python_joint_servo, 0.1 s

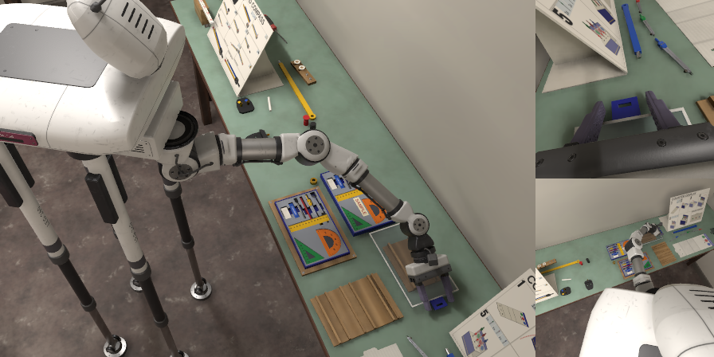R joints -26 87 124 52 1 31 88, 985 -117 810, 43 -70 -57, -85 -53 0, 62. Torso joints 653. Base. Camera 668 -857 2186, -13 61 -78, 98 20 -1
arm.servo_j([-0.447, 1.523, 2.167, 0.907, 0.023, 0.547, 1.528])
arm.gripper.move(0.062)
torso.move(0.653)
base.move(0.000, 0.000, 0.000)

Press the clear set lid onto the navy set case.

arm.servo_j([-0.446, 1.521, 2.166, 0.904, 0.024, 0.547, 1.530])
